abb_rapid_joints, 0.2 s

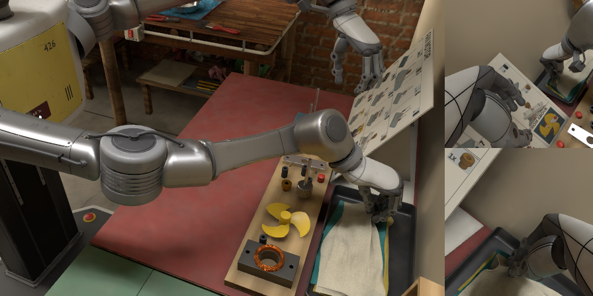R joints 85 11 -80 50 48 -53 67, 866 95 61, 15 5 -99, 98 10 16, 0, tips 17 42 136, 26 53 135, 6 57 137, -11 51 132. L joints 78 68 -58 95 86 -63 22, 747 286 232, 1 -7 -100, -91 42 -4, 39, tips 14 -23 134, 25 -79 136, 7 -79 135, -11 -80 132. Torso joints 560. Base. Camera 785 -551 677, -30 72 -63, 92 39 1
T_ROB_R: MoveAbsJ [85.3,10.8,-80.4,49.8,48.3,-52.9,66.9], vmax, fine, tool0;
T_ROB_R: g_MoveTo 0.0;
T_ROB_R: Set_thumb [16.9,41.5,136.2];
T_ROB_R: Set_index [26.1,53.4,135.5];
T_ROB_R: Set_middle [6.3,57.0,136.5];
T_ROB_R: Set_ring [-11.5,51.0,131.6];
T_ROB_L: MoveAbsJ [78.4,68.2,-58.2,94.7,86.0,-63.4,22.2], vmax, fine, tool0;
T_ROB_L: g_MoveTo 39.3;
T_ROB_L: Set_thumb [14.1,-23.2,134.2];
T_ROB_L: Set_index [25.1,-78.8,135.6];
T_ROB_L: Set_middle [6.8,-78.6,135.3];
T_ROB_L: Set_ring [-11.3,-79.5,131.6];
Set_torso [560.0];
Set_base [0.0,0.0,0.0];

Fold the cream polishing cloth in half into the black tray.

T_ROB_R: MoveAbsJ [85.2,10.8,-80.4,49.9,48.2,-52.9,67.1], vmax, fine, tool0;
T_ROB_R: g_MoveTo 0.4;
T_ROB_R: Set_thumb [20.8,71.0,124.7];
T_ROB_R: Set_index [21.6,40.1,130.0];
T_ROB_R: Set_middle [5.8,47.6,131.9];
T_ROB_R: Set_ring [-11.5,51.4,131.6];
T_ROB_L: Set_thumb [14.4,-23.4,134.2];
T_ROB_L: Set_index [25.1,-78.9,135.6];
T_ROB_L: Set_middle [6.7,-78.8,135.3];
T_ROB_L: Set_ring [-11.2,-79.6,131.6];
